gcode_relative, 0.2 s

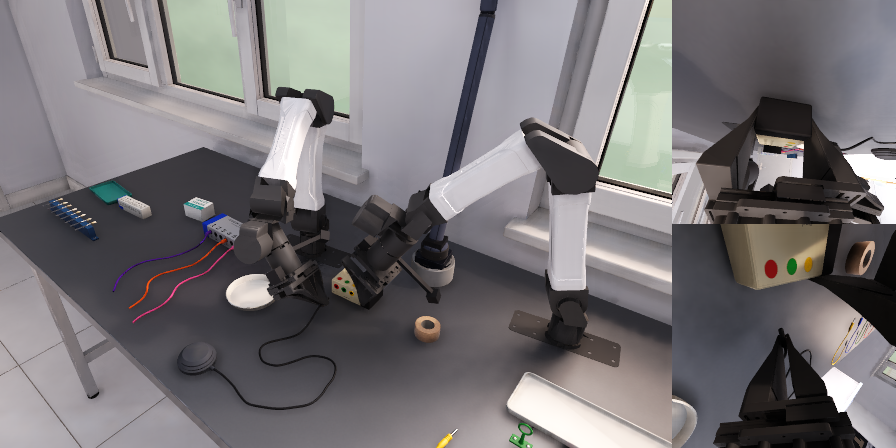R 250 -145 38, 10 63 -77, -12 78 62, 8. L 160 -77 21, -5 -55 -83, 100 -9 0, 60. Camera 857 264 663, -73 -45 -51, -52 85 -1

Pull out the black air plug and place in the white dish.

T1 G91 G1 X18.0 Y3.5 Z1.7 A0.5 B-3.8 C1.5 S0.0
T2 G91 G1 X-1.6 Y-0.1 Z0.0 A-0.1 B0.0 C-1.5 S49.7
